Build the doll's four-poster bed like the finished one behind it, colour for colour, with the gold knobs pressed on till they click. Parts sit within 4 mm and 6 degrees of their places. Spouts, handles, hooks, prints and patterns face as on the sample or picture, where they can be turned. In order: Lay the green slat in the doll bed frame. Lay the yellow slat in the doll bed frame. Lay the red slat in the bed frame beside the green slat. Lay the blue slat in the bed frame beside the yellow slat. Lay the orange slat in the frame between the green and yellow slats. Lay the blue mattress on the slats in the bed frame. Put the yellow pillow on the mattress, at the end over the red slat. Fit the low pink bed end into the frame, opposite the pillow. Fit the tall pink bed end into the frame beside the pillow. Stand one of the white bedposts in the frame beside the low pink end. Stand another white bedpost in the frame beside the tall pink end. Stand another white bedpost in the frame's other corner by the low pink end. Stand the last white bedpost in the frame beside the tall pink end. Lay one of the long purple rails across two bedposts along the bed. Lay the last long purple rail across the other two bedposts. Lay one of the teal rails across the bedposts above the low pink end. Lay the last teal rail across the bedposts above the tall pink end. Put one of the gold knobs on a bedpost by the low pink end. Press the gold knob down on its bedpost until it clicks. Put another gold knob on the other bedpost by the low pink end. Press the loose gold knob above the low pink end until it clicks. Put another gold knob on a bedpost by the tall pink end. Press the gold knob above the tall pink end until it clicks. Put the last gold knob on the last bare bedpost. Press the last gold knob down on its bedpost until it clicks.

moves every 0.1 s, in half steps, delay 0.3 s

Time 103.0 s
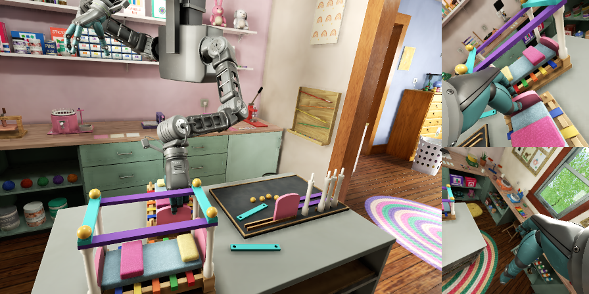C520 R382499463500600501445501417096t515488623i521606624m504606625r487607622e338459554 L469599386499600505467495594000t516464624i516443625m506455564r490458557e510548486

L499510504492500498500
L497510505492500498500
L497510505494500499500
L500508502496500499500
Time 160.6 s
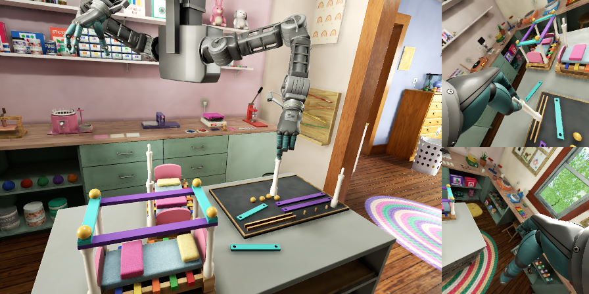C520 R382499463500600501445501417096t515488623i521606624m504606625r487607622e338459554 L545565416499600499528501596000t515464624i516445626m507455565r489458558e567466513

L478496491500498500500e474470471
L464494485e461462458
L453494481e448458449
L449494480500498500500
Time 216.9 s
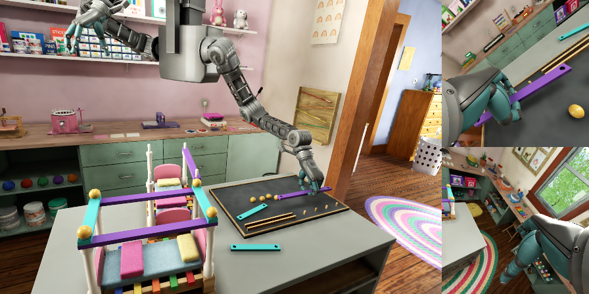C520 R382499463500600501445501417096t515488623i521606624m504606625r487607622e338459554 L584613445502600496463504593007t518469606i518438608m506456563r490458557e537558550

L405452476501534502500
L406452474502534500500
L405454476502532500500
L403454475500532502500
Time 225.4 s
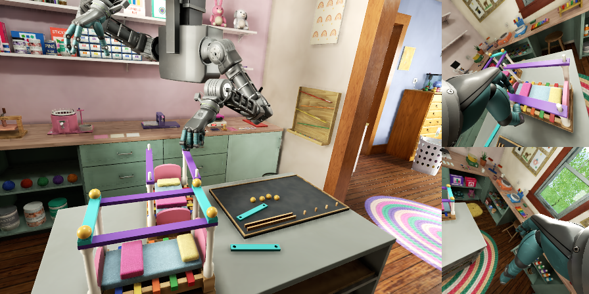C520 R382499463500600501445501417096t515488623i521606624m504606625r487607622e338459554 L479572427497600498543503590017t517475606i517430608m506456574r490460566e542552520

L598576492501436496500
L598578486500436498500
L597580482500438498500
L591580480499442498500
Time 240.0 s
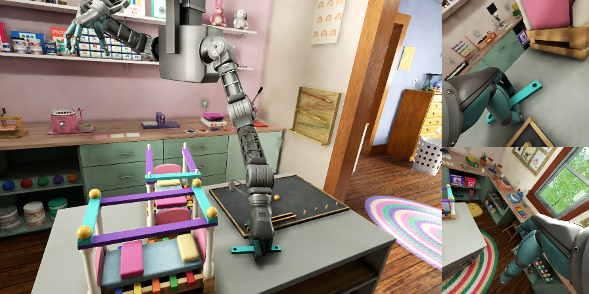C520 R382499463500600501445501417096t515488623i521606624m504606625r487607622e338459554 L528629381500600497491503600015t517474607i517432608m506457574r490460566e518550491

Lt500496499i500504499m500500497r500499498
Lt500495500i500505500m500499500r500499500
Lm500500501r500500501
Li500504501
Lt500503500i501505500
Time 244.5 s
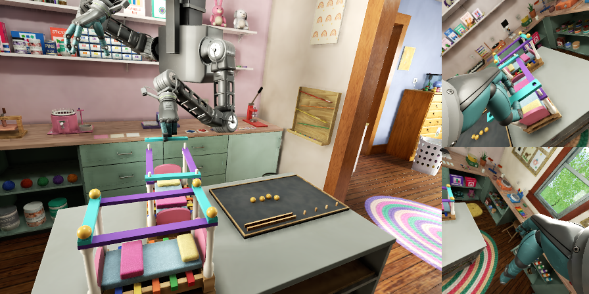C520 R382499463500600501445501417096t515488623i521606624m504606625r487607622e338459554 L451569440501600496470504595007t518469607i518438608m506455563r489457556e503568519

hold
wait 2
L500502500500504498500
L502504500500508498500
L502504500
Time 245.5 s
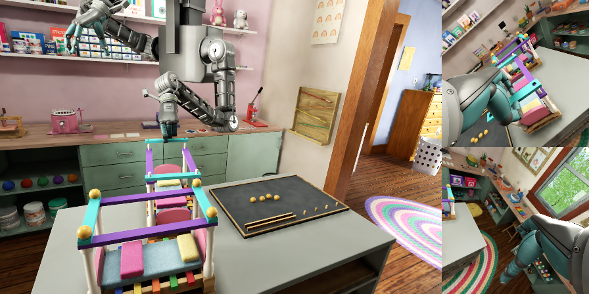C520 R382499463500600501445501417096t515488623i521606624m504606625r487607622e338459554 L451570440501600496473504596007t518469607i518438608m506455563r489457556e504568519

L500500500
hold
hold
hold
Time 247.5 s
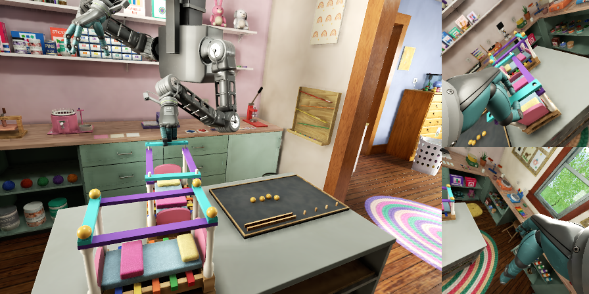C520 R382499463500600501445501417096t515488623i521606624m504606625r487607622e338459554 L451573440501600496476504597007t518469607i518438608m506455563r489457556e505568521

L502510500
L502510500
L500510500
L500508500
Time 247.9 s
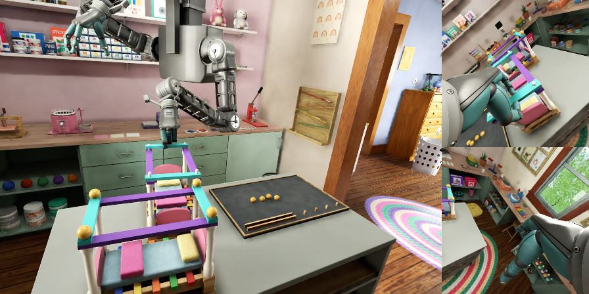C520 R382499463500600501445501417096t515488623i521606624m504606625r487607622e338459554 L451576441501600497477503597007t518469607i518438608m506455563r489457556e506568522

hold
hold
Lt500498500i500503499
L500500500t500500501i500501500
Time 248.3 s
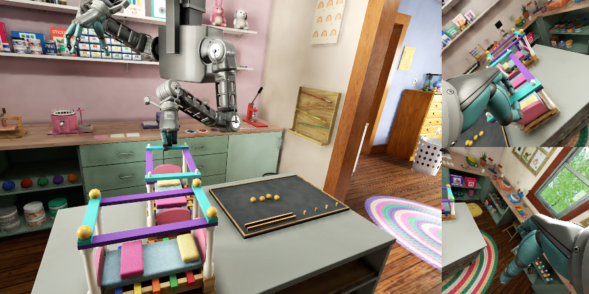C520 R382499463500600501445501417096t515488623i521606624m504606625r487607622e338459554 L451577440501600497476503597008t518469607i518438608m506455563r489457556e507568523

Lt500502500i500498500
L500496500t500504500i500496500
L500482500t499508499i499492499m500501503r500501502
L500466500t499506500m500501506r501502506
L500462500t499503500i499496500r501503507
L500466500m500500506r500502506
L500480500t500499500m500500506r500500504
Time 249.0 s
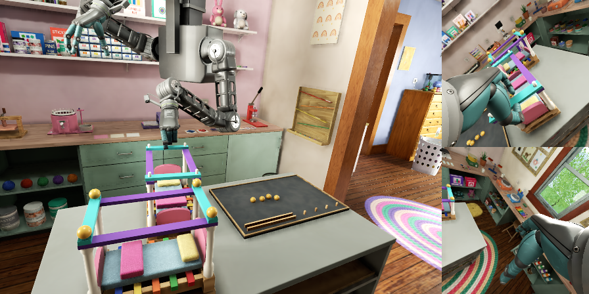C520 R382499463500600501445501417096t515488623i521606624m504606625r487607622e338459554 L451575440501600497476503597017t518475606i518432608m507456564r489458557e506568522

Lr500500503
L500500500
Lm500500501r500500501e505498495
hold
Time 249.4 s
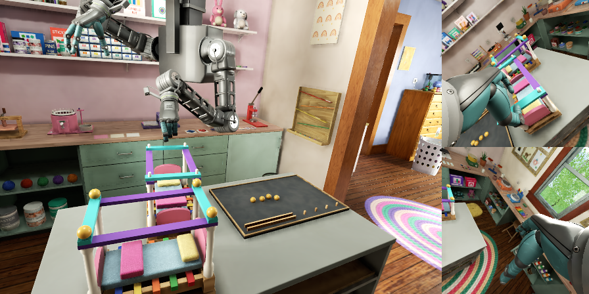C520 R382499463500600501445501417096t515488623i521606624m504606625r487607622e338459554 L451569440501600497476503597019t517477607i517430608m507456572r490460564e504568519

hold
hold
Lt500502504i499497506
Lt501511513i498486514
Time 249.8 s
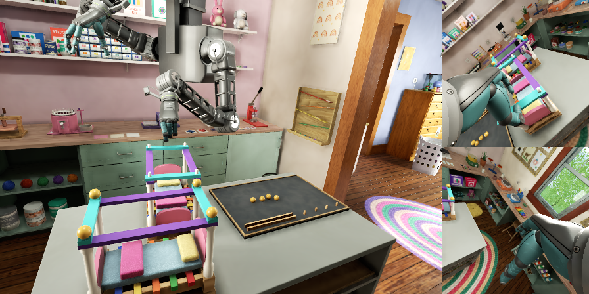C520 R382499463500600501445501417096t515488623i521606624m504606625r487607622e338459554 L451569440501600497476503597018t517476607i517430608m506456574r490460566e505567518

Lt502524517i498473516
Lt498531511i500471508
Lt498524503i501482501
Lt497513500i501492499
hold
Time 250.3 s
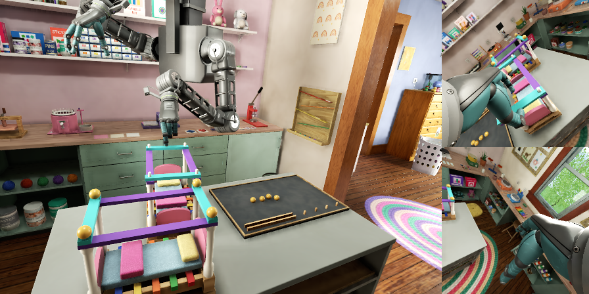C520 R382499463500600501445501417096t515488623i521606624m504606625r487607622e338459554 L451569440501600497476503597038t518487620i514413623m506456574r490460566e505567518

Lt499502500
hold
hold
hold
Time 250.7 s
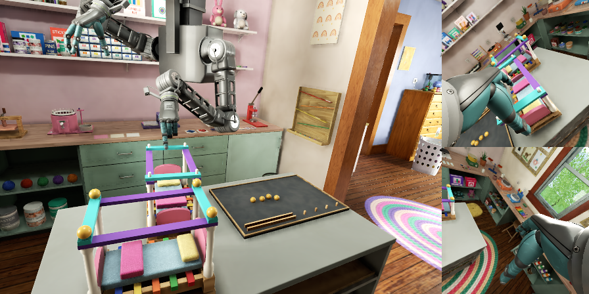C520 R382499463500600501445501417096t515488623i521606624m504606625r487607622e338459554 L451569440501600497476503597071t515511623i515394624m506456574r490460566e505567518

L512490501t500495502i500510502
L527482500501502502500t500488502i500517502
L549488501t500489501i500516501
L569502502t500488500i500511500
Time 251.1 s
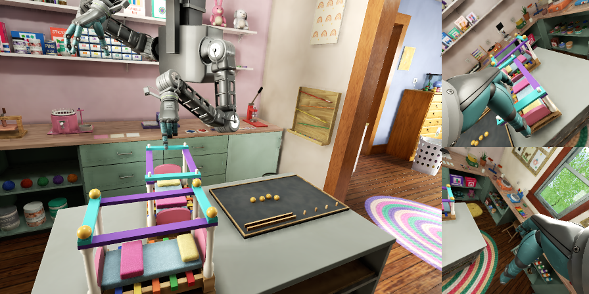C520 R382499463500600501445501417096t515488623i521606624m504606625r487607622e338459554 L451569440501600497476503597072t515512623i515394624m506456574r490460566e505567518

L585516504500502498500t500491500i500511500
L598524503t500489500i500512500
L602528503t500489500i500511500
L600532503502502500500t500490500i500505500
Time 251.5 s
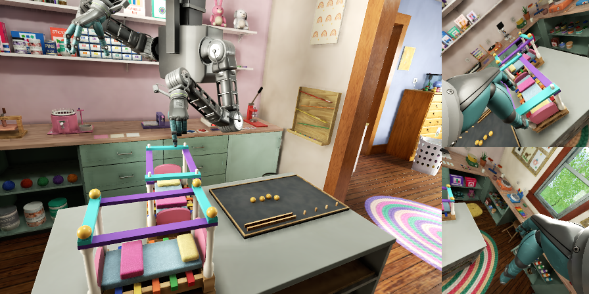C520 R382499463500600501445501417096t515488623i521606624m504606625r487607622e338459554 L461567441500600497477502597050t515499625i515413626m506456574r490460566e511567521

L598536503t500491500i500505500
L598540503t500491500
L598544505500502500500t500499499i500506499e545476562
L596546504t500497500i500502500e540474557
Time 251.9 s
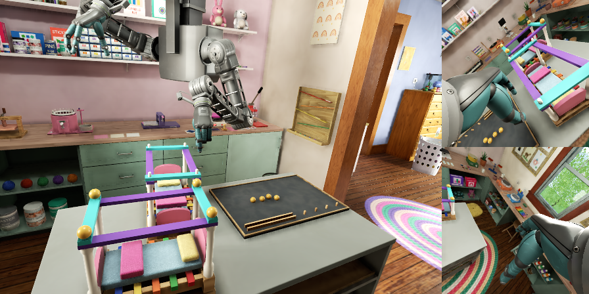C520 R382499463500600501445501417096t515488623i521606624m504606625r487607622e338459554 L483573442500600498479502598030t515486625i515425626m506456574r490460566e525565534

L594548502t500497499i500504499e531476551
L590552503500500500500t500492499i500507499m500500498r500499498
L588556502502502500500t500499500i500501500m499500500r500499500
L586560502t500501501i500496501m500500501r500500501
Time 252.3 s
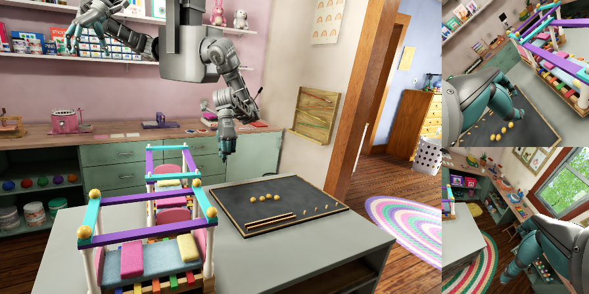C520 R382499463500600501445501417096t515488623i521606624m504606625r487607622e338459554 L504582442500600499480501598022t515480624i516430625m507456574r490460566e534560548

L578568502
L563574503i499497500
L541572501
L522564501
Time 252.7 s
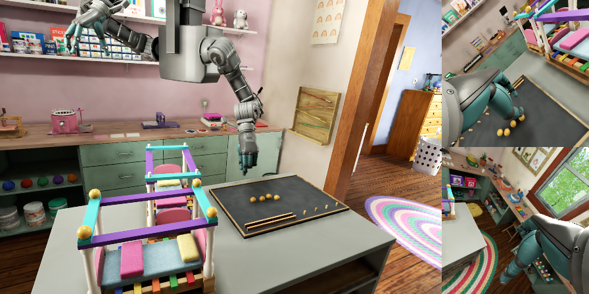C520 R382499463500600501445501417096t515488623i521606624m504606625r487607622e338459554 L524594443500600500481500598018t515477624i516432625m506456574r490459566e539555556

L508548500
L502530500
L500514500
L500506500500502500500
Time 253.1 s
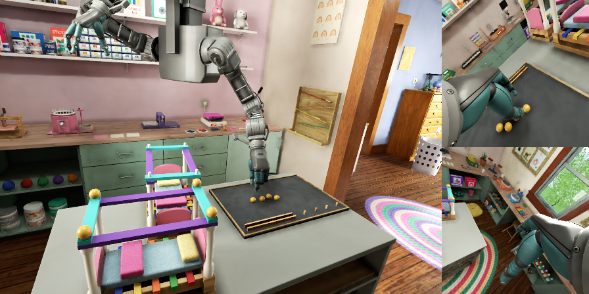C520 R382499463500600501445501417096t515488623i521606624m504606625r487607622e338459554 L534610443500600500481500598020t515478625i515429625m507456574r490460566e539555558

hold
hold
hold
L500510500500500498500
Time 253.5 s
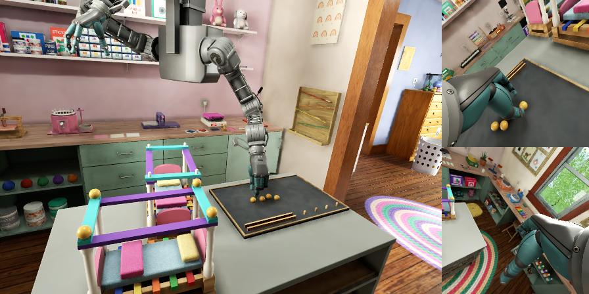C520 R382499463500600501445501417096t515488623i521606624m504606625r487607622e338459554 L534614444500600499482500598020t515478625i515429625m507456574r490460566e538555558

L502522500
L500528500
L500528500
L500526500
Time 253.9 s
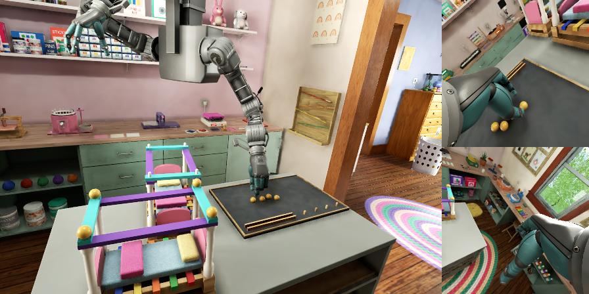C520 R382499463500600501445501417096t515488623i521606624m504606625r487607622e338459554 L535615443500600500482500598020t515478625i515429625m507456574r490460566e538555558

L500524500
L500514500
L500504500
hold
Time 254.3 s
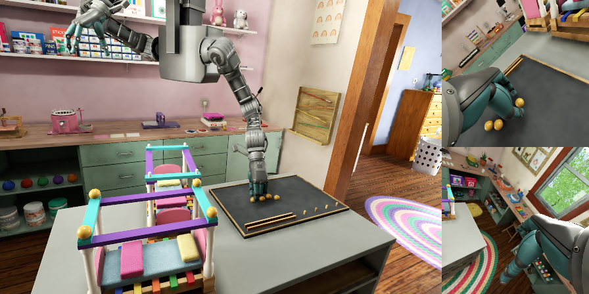C520 R382499463500600501445501417096t515488623i521606624m504606625r487607622e338459554 L535621443500600500482500598020t515478625i515429625m507456574r490460566e537557557

hold
Lt500495499i500502500
L500502500t501492498i501506499m500500497r500500497
Lt500494500i501510500m499500500r500500499
Li500504500m500500501r500500501
Lt499498501i499503501r500500502
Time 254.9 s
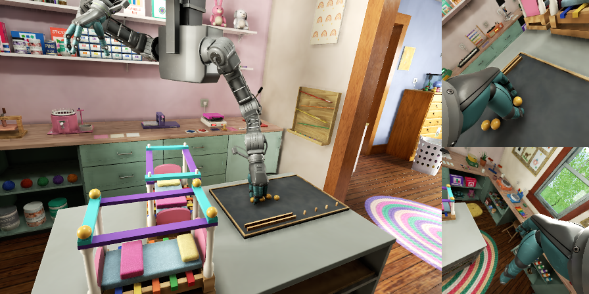C520 R382499463500600501445501417096t515488623i521606624m504606625r487607622e338459554 L535623443501600500482500598019t515477625i515429625m507456574r490460566e536557557

Lt500496500i500503500r500500501
Lt500498499i500503499
Lt501494498i501507498m500500497r500500497
hold
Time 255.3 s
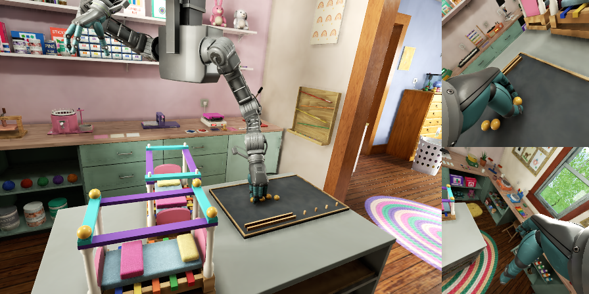C520 R382499463500600501445501417096t515488623i521606624m504606625r487607622e338459554 L535623443500600500482500598010t515471625i515436625m506456574r490460566e536557557

Lt500493498i501507498m500500497r500500497
Lm500500497r500500497
Lm500500497r500500497
Lm500500497r500500497
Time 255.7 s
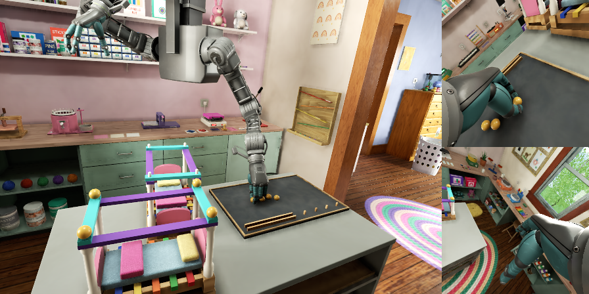C520 R382499463500600501445501417096t515488623i521606624m504606625r487607622e338459554 L535623443501600500482500598008t515470624i515437625m507456572r490460564e536557557

hold
L500498502t501493499m500500497r500499498
L498482501
L497462497m500500497r500499498
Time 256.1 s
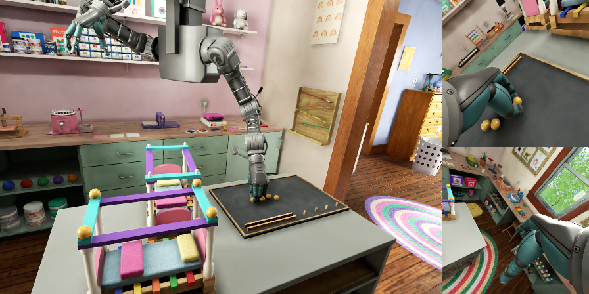C520 R382499463500600501445501417096t515488623i521606624m504606625r487607622e338459554 L535623443501600500482500598008t515470624i515438625m507456569r490460560e536557557

L489446487498502500500
L477436476
L462428462500504500500e511500463
L452422452e511502445
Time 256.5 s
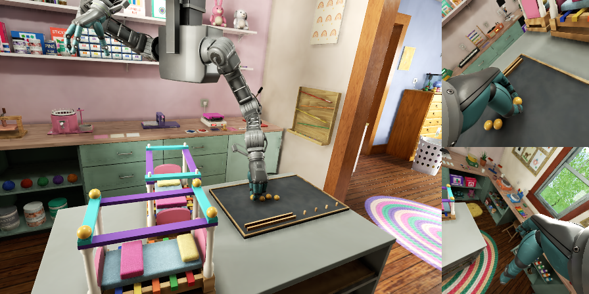C520 R382499463500600501445501417096t515488623i521606624m504606625r487607622e338459554 L534619444500600500482500598008t515470624i515438625m507456566r490459558e537556557

L447422446500504500500
L443426444500504500500
L442426443500506500500
L442428441
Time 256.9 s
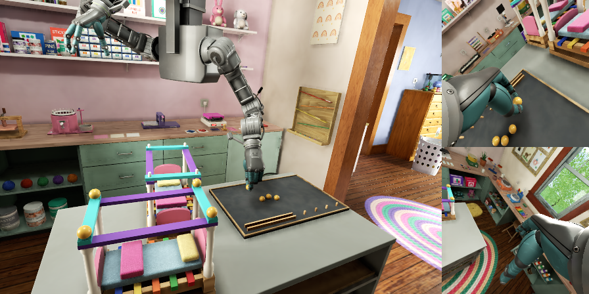C520 R382499463500600501445501417096t515488623i521606624m504606625r487607622e338459554 L527604436501600499484501599008t515470624i515438625m507456565r490458557e539557550

L442432441502504500500
L440432439500506500500
L439434438500506500500
L437438438500506502500
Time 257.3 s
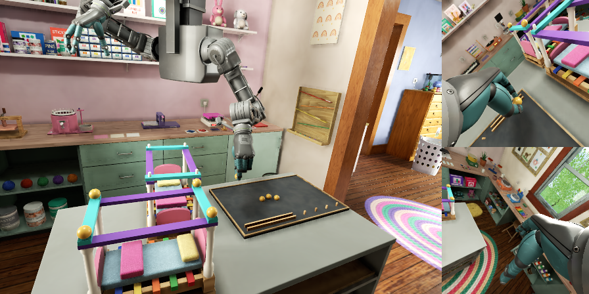C520 R382499463500600501445501417096t515488623i521606624m504606625r487607622e338459554 L514587423501600499487501599008t515470624i515438625m507456565r490458557e538558533

L438442434500506502500
L438444434500504500500
L440452439500504500500
L447464446500504500500
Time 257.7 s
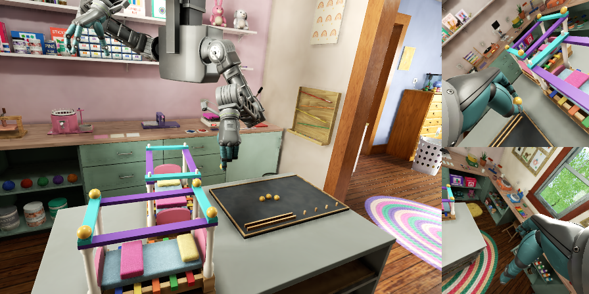C520 R382499463500600501445500417096t515488623i521606624m504606625r487607622e338459554 L501573410500600499492501600008t515470624i515438625m507456565r490458557e534555513

L460484460498504500500
L470500470
L483516486500502502500
L495520495
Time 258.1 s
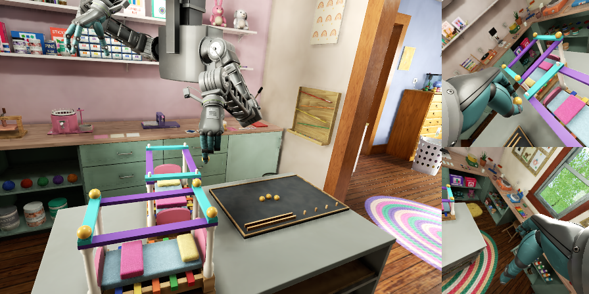C520 R382499463500600501445500417096t515488623i521606624m504606625r487607622e338459554 L488563396500600500495500600008t515470624i515438625m507456565r490458557e526550495

L500516500
hold
hold
hold
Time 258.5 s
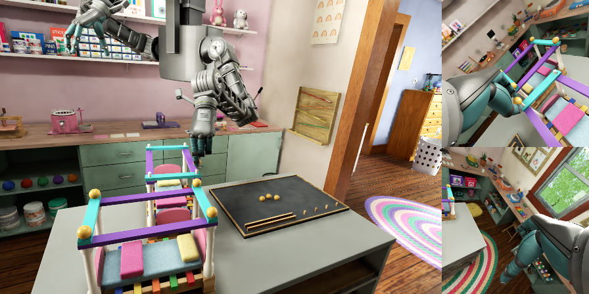C520 R382499463500600501445501417096t515488623i521606624m504606625r487607622e338459554 L484565392500600499497501600008t515470624i515438625m507456565r490458557e522550493

hold
L500502500
L499506498
L499508498
L500508498
L500510498
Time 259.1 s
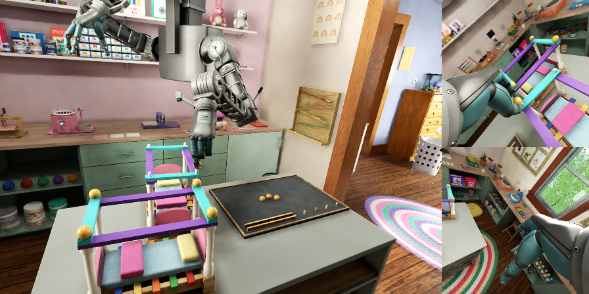C520 R382499463500600501445501417096t515488623i521606624m504606625r487607622e338459554 L484566392500600499497501600008t515470624i515438625m507456565r490458557e522550493

L500510500
L500510502
L500510500
L500508500
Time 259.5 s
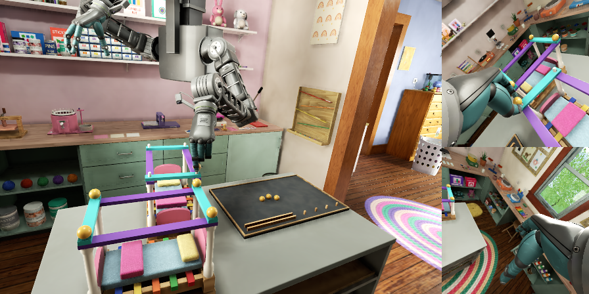C520 R382499463500600501445501417096t515488623i521606624m504606625r487607622e338459554 L484568392500600499497501600008t515470624i515438625m507456565r490458557e522550493

L500504500t502493498r500499500
hold
hold
L500498500t500496499i500503499
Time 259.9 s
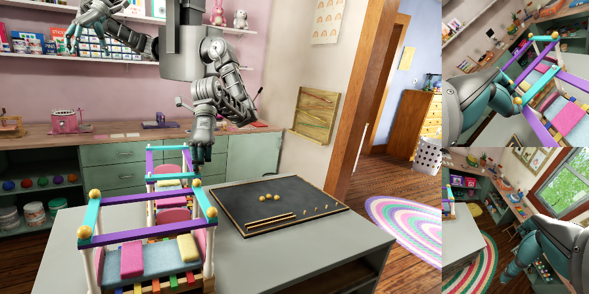C520 R382499463500600501445501417096t515488623i521606624m504606625r487607622e338459554 L484569392500600499496501600008t515470624i515438625m507456565r490458557e522551494

Lt499500500i500501500r500501500
Lt499502500i500498500
L500496500t500504500i500496500
L500490500t500504500
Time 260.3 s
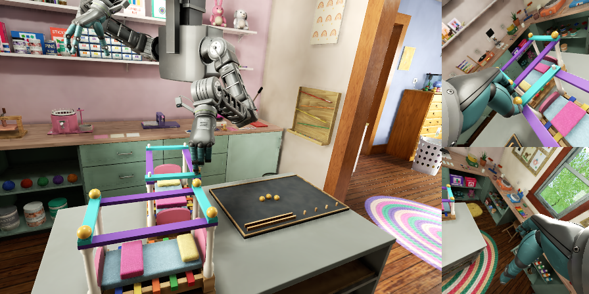C520 R382499463500600501445501417096t515488623i521606624m504606625r487607622e338459554 L484570392500600499496501600008t516470624i515437625m507456565r490457557e522551494

L500486500t500494500i500504500m499501510r500501509
L500486498502500500500t500494500i500504500
L500488498t500494500i500504500r500501507
L500492498502500499500t500495500i501505500m500499502
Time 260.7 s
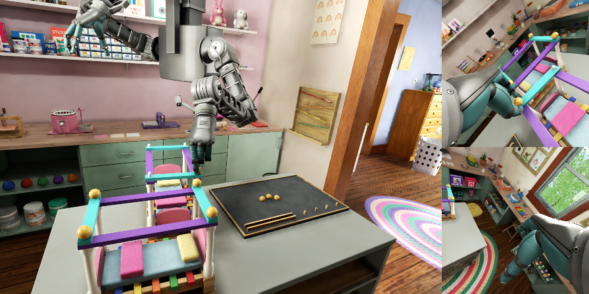C520 R382499463500600501445501417096t515488623i521606624m504606625r487607622e338459554 L484569392500600499497501600014t515473624i515434625m507456565r490458557e522551494

L500496500t500496500
L500498500t499496500i500505500
L500498500t500495500i500505500
L500498500t500495500i500505500
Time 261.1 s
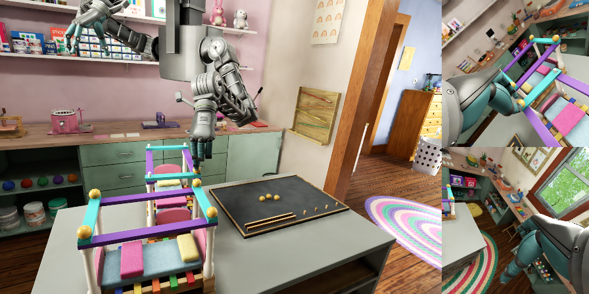C520 R382499463500600501445501417096t515488623i521606624m504606625r487607622e338459554 L484566392500600500497500600004t515467625i516438625m506457574r490460566e522550492

Lt500495500i501505500
Lt500498500
Lt500493498i501507498m500500499r500500499
Lt501487495i502513495m500500497r500500497
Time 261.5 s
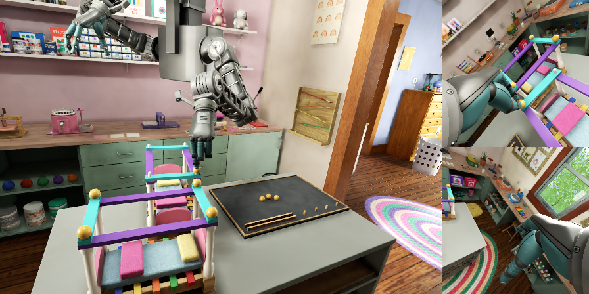C520 R382499463500600501445501417096t515488623i521606624m504606625r487607622e338459554 L484566392500600501497499600000t515461625i516445626m506456574r490460566e522549492

L500502500500500502500t501488496i502511496
L500506502498500501500t501496499i501504499m500500497r500500497
L500510502m500500497r500500497
L499514504i500504499m500500497r500500497
